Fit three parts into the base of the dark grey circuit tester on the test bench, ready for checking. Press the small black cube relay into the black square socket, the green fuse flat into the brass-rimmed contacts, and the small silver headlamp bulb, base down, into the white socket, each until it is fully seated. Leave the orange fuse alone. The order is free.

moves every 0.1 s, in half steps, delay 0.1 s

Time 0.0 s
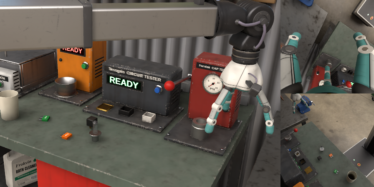C523 R563603450500600499411501545142t500418647i571541647m429541647e540542441

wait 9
R497500501501502498500
R488500507504506491500t500504500i497498500m503498500
R475498515508512484500t500507500i494496500m506497500
R465494519512518479500t500510500i492495500m508495500
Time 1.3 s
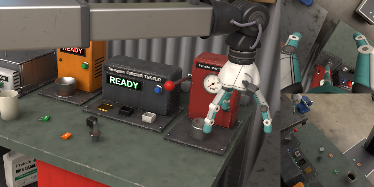C523 R561603451505600502412503548142t500421647i569540647m431540647e537542440

R459492521514522476500t500510500i491495500m509495500
R456490523516524476500t500509500i491495500m509495500
R451488528517526479500t500507500i491495500m509495500
R447488532517528484500t500505500i491495500m509495500
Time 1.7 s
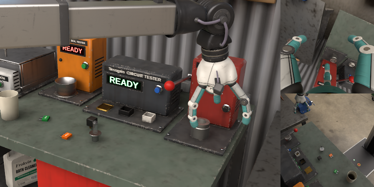C523 R553601456522597510423511563117t500433647i558533647m442533647e519542440

R444490533517530488500t500505500i491495500m509495500
R441494536517532497500t500506500i491495500m509495500
R439498540516534503500t500507500i491495500m509494500
R439500540514534507500t500508500i490495500m510494500
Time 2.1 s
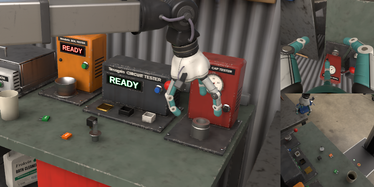C523 R541599464531594515441507580096t500440647i547527647m453527647e501542442

R437502539514534509500t500508499i490494496m510494496
R437502539514534509500t500508499i490494492m510494492
R439502540514532509500t500508500i490494489m510495489
R439500540514532509500t500509498i491495489m509495489
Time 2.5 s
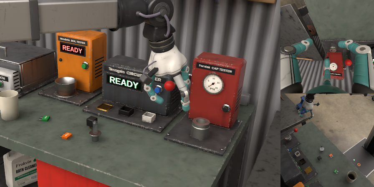C523 R527600472530594517463495593069t500450646i534520641m466519641e489542448

R439500540513534510500t500510494i491495493m509495493
R437500539513534510500t500510491i497498497m503498497
R437500539513532510500t500510489i497498499m503498499
R440500538513532510500t500510492i497498500m503498500
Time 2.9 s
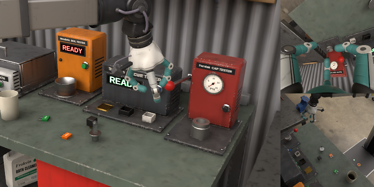C523 R515600480528594518485485598048t500462641i525515633m475515633e478542454

R439500540513534510500t500509496i499500500m501500500
R439500540513534510500t500502502i493496496m507496496
R437500539513534510500t500495502i499499500m501499500
R439500540512532512500t500497498
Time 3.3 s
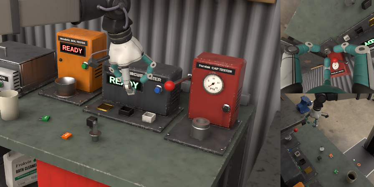C523 R500600489526594521514475596036t500471635i521512631m479512631e467542460

R440500538512532512500t500503498
R440502538511534514500t500504498
R437502539511534514500
R439500540509532513500t500503499i498499499m502499499
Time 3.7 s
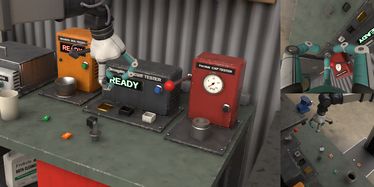C523 R487600498523595523540470586037t500472633i522512633m478513633e456542465

R443500537510532511500t500502500i500501500m500501500
R452500531509526509500
R463498522506518505500i501501500m499501500
R481498511504510502500m499500500
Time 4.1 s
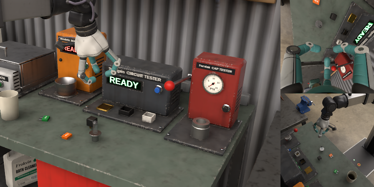C523 R475600505521595524559468574035t500474633i522513633m478513633e447542471

R494500504502504501500
hold
hold
hold
R500508500e501508498
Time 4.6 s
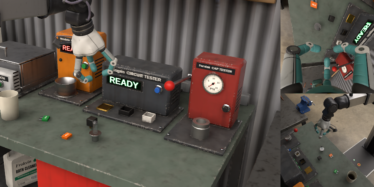C523 R474600506522595525562467571036t500474633i522513632m478513633e445542472

R500522500e501522498
R500536500e503536499
R500548500e504542502
R500558500e506544505
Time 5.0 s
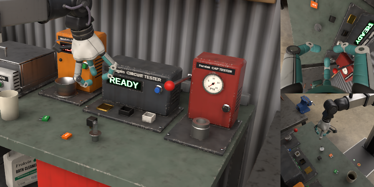C523 R474604506521595525562467571036t500474633i522513632m478513633e445546472

R502558501e505544504
R500556500e504544502
R501554498e500544500
R500554500e500544500
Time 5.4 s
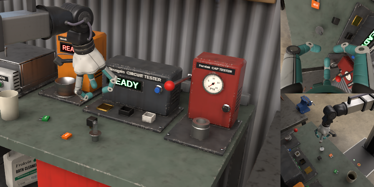C523 R474615506521595523562469572036t500474633i522513632m478513633e445556472

R500556500e502544501
R500554500e502544501
R500548500e499544497
R500536500e495538496
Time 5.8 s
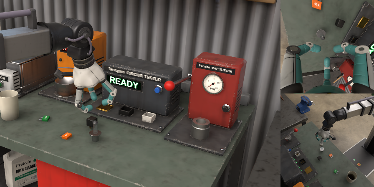C523 R474625506521595524562469572036t500474633i522513632m478513633e445566472

hold
hold
hold
R496500505
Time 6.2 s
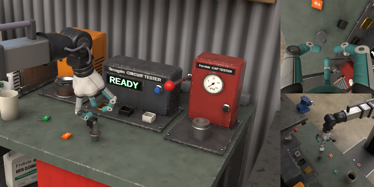C523 R474629506522594525562467571036t500474633i522513632m478513633e445571472

R494500508
R495500506
hold
hold
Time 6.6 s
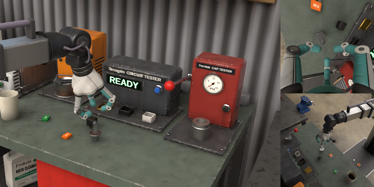C523 R473629507522595525562467571036t500474633i522513632m478513633e444571473

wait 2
R500504500
R500518500e502518501
R500534500e502534501
R500548500e504542502
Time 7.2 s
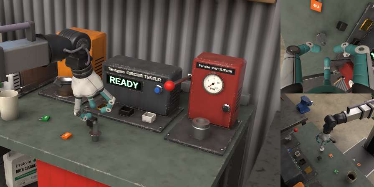C523 R473632507521595525562467571036t500474633i522513632m478513633e444572473

R500554500e505544504
R500554500e505544504
R500546500e501544498
R500532500e499534497
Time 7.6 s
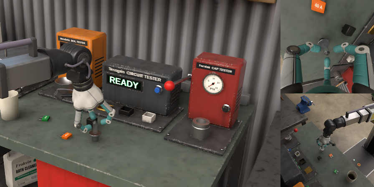C523 R473642507521595524562468572036t500474633i522513632m478513633e444582473

hold
hold
hold
hold
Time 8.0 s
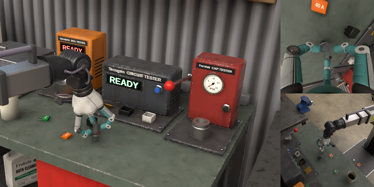C523 R473645507521595525562467571036t500474633i522513632m478513633e444587473

Rt500501500i499499500m501500500
Rt500505500i496498500m504498500
Rt500505500i496497500
Rt500504500i496497500m504497500
Rt500503500i496497500m504497500
Rt500503500i496498500m504497500
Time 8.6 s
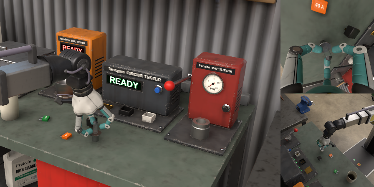C523 R473645507521595525562467571027t500479633i519511632m481511633e444586473

Rt500503500i496498500m504498500
Rt500504500i496498500m504498500
Rt500504500i496498500m504498500
Rt500504500i496498500m504498500
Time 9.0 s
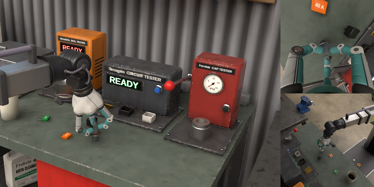C523 R473645507521595525562467571018t500482633i514508633m486508633e444586473

Ri498499500m501500500
Rt500501498i497498498m503498498
Rt500503497i495497496m505497496
hold
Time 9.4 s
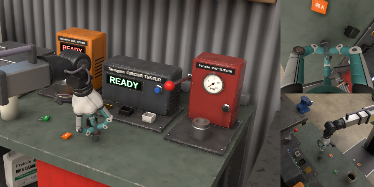C523 R473645507521595525562467571014t500484633i512507633m487507633e444586473

Ri496498497
hold
Rm504498498
hold
R500492500e500492500
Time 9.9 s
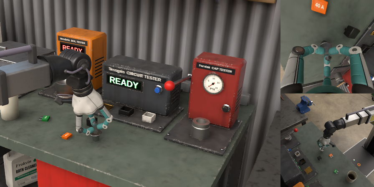C523 R473645507521595525562467571012t500485632i512507632m488507632e444586473

R500478500e500478500
R500460500e501464498
R500450500e499456497
R500446500e497454496
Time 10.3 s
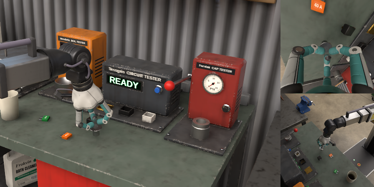C523 R473639507522594525562467571012t500485632i512507632m488507632e444582473

R500450500e499456497
R500460500e504460502
R500478500e504478502
hold
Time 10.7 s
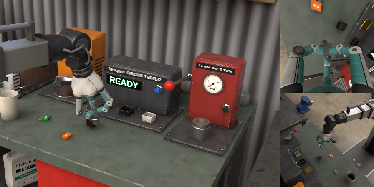C523 R473630507521594525562467571012t500485632i512507632m488507632e444572473

hold
hold
hold
R525500518
R550500539499498502500
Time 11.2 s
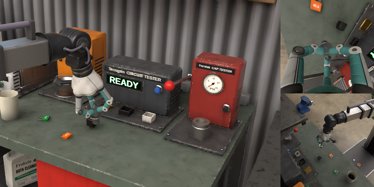C523 R473630507521595525562467571012t500485632i512507632m488507632e444572473

R568500552500498500500
R573498557502498496500
R575496557
R576498558502498496500
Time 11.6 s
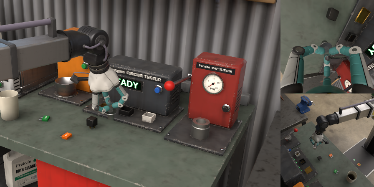C523 R486630517522594525561467572012t500485632i512507632m488507632e457572483

R576498558
R575500557498498499500
R576506558491498505500
R573510557487498509500
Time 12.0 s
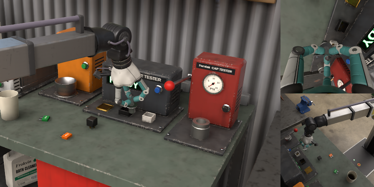C523 R502629530522594525559466573012t500485632i512507632m488507632e472572496

R559510548486500511500
R542508533487500509500
R521504517
R506500505497500501500
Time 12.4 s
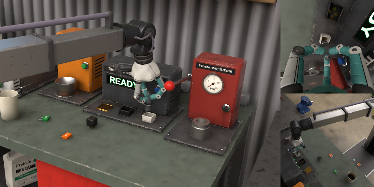C523 R514632539516597517561477576012t500485632i512507632m488507632e489572511

hold
hold
hold
R500504500
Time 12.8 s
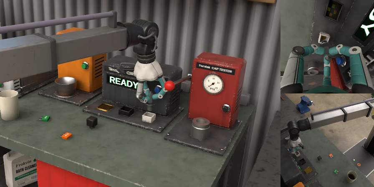C523 R516632541515598515561479576012t500485632i512507632m488507632e490572513

R500518500e502518501
R500534500t500502499i497497498m505499497e502534501
R500544500e502542501
R500542500e502542501
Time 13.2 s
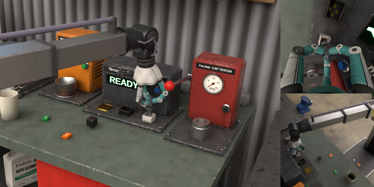C523 R516635541515598515561479576012t500485632i512507632m488507632e490575513

R500530500e502532501
R500514500t500501499i498499499m502499499e502514501
hold
Ri497499499m503498499
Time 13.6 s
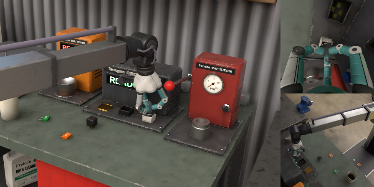C523 R516642541515598515561479576012t500485632i513506632m488507631e490582513

Ri496499498
Rt500502500
Rt500501500i497499499m503498499
Ri499500500m501499500
Rt500499500i501500500m499500500
hold
Rt500498500i501500500m499501500
Rt500498500i501501500
Rt500496500i503502500m497502500
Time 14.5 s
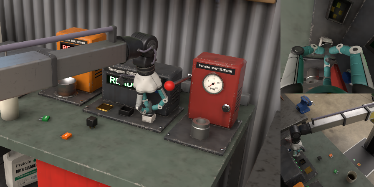C523 R516642541515598515561479576015t500484632i514506632m487508632e490582513

Rt500495500i506504500m495503500
Rm495503500
hold
Ri501502501
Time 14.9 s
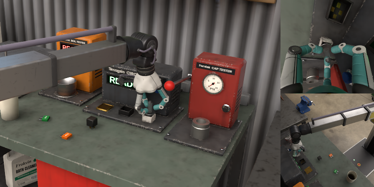C523 R516642541515598515561479576026t500479632i519510632m482511632e490582513

Rt500499501
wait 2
R500498500
R500488500e502488501
R500472500e502472501
R500456500e500460500
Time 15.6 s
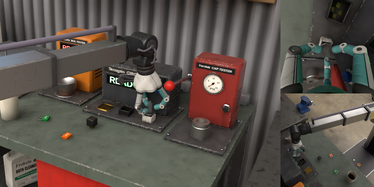C523 R516641541515598515561479576029t500477633i519511633m481511632e490581513

R500450500e501456498
R500452500e500456500
R500464500e502464501
R500482500e502482501
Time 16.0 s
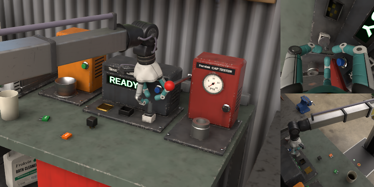C523 R516632541515598515561479576029t500477633i519511633m481511632e490572513

hold
hold
hold
hold
R465496490506496496500t500497500i502501500m497501501
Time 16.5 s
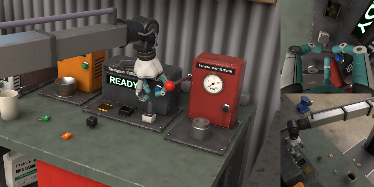C523 R516629541515598515561479576029t500477633i519511633m481511632e490569513

R430492480513494491500t500494500i505503500m494503501
R405486472515492487500t500492500i508504500m492504501
R400488473515490487500m494504500
R396494473508490493500
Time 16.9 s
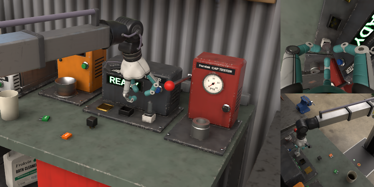C523 R503628537520595523557470577039t500472633i524514633m476514633e476569504

R395502474499490502500
R404510479486490511500
R416516480476492518500
R432516485472494522500
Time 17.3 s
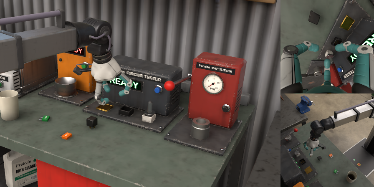C523 R481628532518595524551470581047t500469633i527516633m473516633e456569497

R445512490471494524500
R461506493475496519500
R476502495482498514500
R488500497489498508500
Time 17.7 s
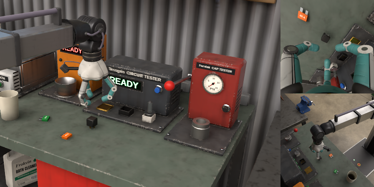C523 R468631529503600505550495586047t500469633i528516633m473516633e453569505

hold
hold
hold
R500500500
hold
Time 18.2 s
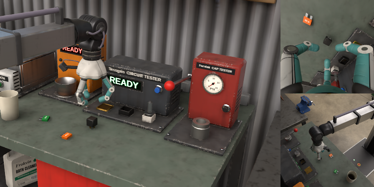C523 R467631528499600500549500587047t500469633i528516633m473516633e454569507

hold
R500504500
R500516500e498516499
R500532500e498532499
R500548500e498542499
R500556500e498546499
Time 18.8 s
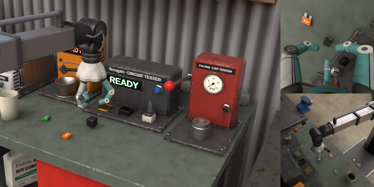C523 R467634528499600500549500587047t500469633i528516633m473516633e454573507

R500558500e498544499
R500556500e500544500
R500554500e500544500
R500542500e500542500
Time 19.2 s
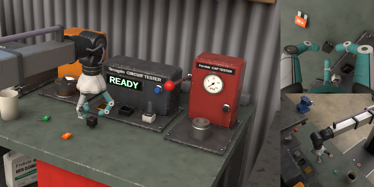C523 R467644528499600500549500587047t500469633i528516633m473516633e454583507

R500524500e500524500
hold
hold
hold
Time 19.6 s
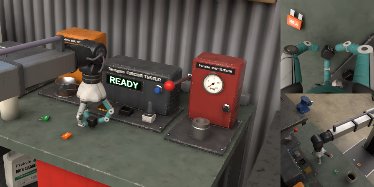C523 R467650528499600500549500587047t500469633i528516633m473516633e454589507

hold
Ri499500500m501499500
Rt500504500i496498500m504497500
hold
Ri495497500m504497500
Rt500504500i495497500m505497500
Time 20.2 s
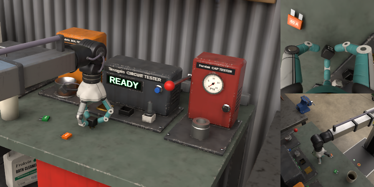C523 R467650528499600500549500587041t500472633i525514633m476514633e454588507

Rt500505500i495497500
Ri495497500m505498500
Rt500503500i499500500m501500500
Rt500503499i500501499m500500499
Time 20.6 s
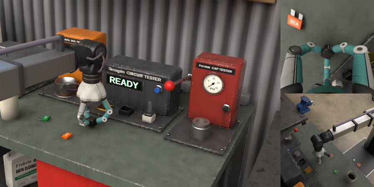C523 R467650528499600500549500587032t500476633i521512633m479512633e454588507

Rt500503500i500501499
Rt500504500
hold
Rt500499500
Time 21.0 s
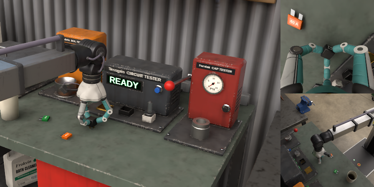C523 R467650528499600500549500587029t500480633i521512633m479512633e454588507

Rt500500499i496497498m504498498
Rt500502497i493496496m507497496
hold
hold
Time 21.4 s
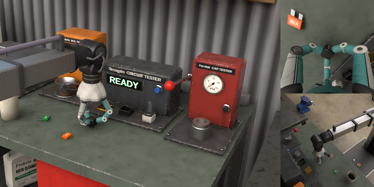C523 R467650528499600500549500587028t500481632i521511632m479511632e454588507

Rt500502499
hold
Rt500502500
hold
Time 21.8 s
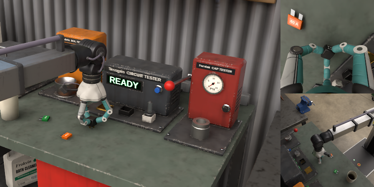C523 R467650528499600500549500587027t500481631i521511632m480511632e454588507

hold
R500490500i493498497e500490500
R500474500e500474500
R500460500e500462500
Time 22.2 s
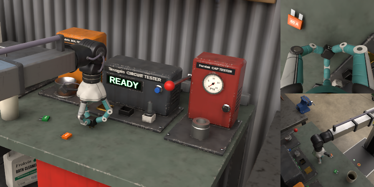C523 R467649528499600500549500587027t500481632i520511632m479511632e454588507

R500452500e500456500
R500456500e500456500
R500468500e500468500
R500486500
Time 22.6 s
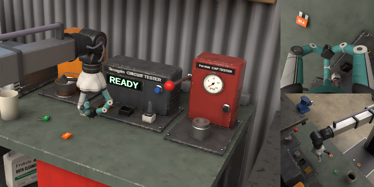C523 R467640528499600500549500587027t500481632i520511632m479511632e454579507

hold
hold
hold
R502498501501500498500
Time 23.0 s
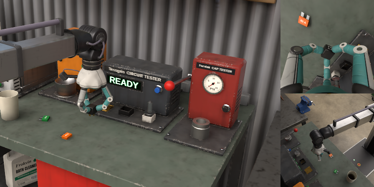C523 R467639528499600500549500587027t500481632i520511632m479511632e454577507

R508498506508500493500i493499497
R516498512517500488500
R524494516524500482500
R528490520527500480500m507498497
